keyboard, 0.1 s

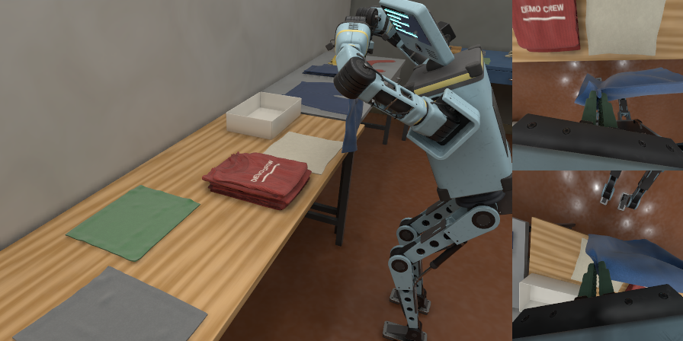R 440 430 1703, 0 100 -1, 9 -1 -100, 6. L 344 434 1485, 0 100 0, 65 0 76, 6. Base. Camera 813, 0 47 88, 100 0 0

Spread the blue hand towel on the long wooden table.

R> x1 L> x1 B -1 2 0.0
